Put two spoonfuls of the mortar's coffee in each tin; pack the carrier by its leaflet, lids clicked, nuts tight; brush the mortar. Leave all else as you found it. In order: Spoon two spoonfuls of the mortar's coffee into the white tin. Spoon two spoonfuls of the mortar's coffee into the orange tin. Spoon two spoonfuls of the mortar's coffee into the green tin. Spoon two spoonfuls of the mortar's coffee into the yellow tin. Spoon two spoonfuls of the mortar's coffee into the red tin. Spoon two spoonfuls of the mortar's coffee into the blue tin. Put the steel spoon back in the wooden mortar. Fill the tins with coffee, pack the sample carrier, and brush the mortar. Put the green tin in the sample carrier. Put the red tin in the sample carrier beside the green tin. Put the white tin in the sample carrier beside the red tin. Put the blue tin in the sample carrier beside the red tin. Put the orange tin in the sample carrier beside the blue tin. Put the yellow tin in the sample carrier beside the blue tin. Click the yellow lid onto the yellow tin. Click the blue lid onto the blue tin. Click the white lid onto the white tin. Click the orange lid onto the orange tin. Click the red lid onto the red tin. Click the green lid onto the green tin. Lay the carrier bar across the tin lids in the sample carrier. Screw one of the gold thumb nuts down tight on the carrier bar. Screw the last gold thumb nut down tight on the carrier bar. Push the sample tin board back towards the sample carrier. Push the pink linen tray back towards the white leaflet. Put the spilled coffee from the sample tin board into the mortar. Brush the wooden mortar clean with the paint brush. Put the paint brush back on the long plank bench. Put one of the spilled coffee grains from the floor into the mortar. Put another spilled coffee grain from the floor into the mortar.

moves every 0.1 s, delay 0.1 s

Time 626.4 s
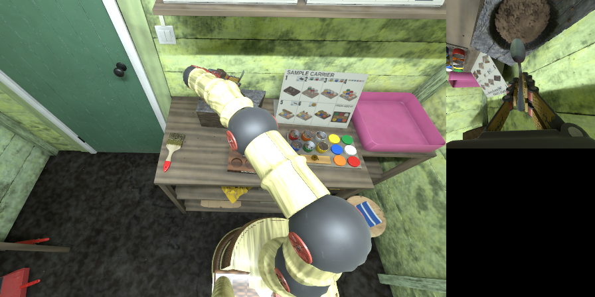C560 R519663434564556553441490580009e520589307 E502560

R468511509
R486514503
R499514500
R507513498
R509511497
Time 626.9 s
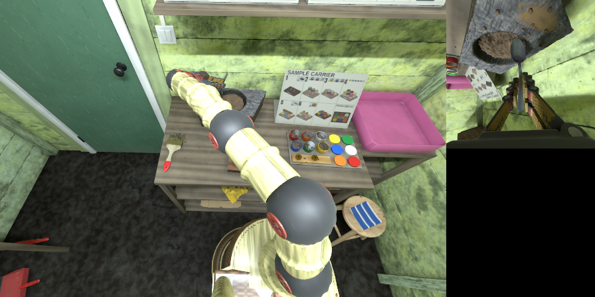C560 R504670438563554555439490579009e511598313 E502560

R510510497
R510509497
R510507497
R512505496
R514500496
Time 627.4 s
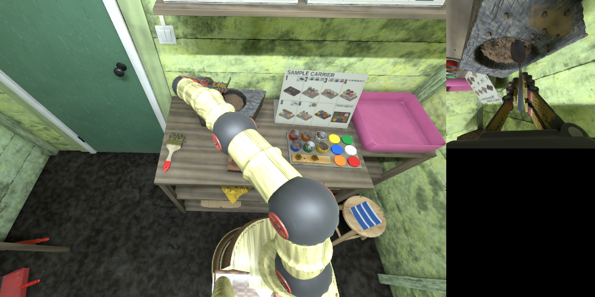C560 R509677437563554556439490579009e514599312 E502560

R515495497
R513486497
R511478497
R516475498501500498500
R525480499501500496500
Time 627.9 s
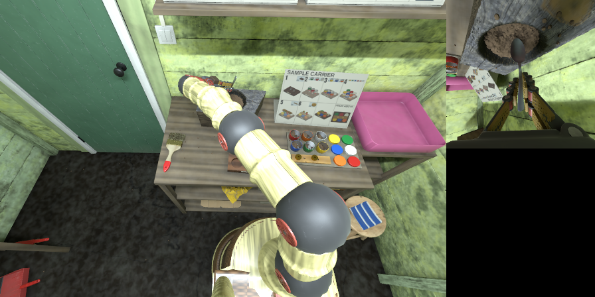C560 R516671436563554556439490578009e518594309 E502560

R534488501502500495500
R535494502503500494500
R522504500503500493500
R505510498502501493500
R494512496
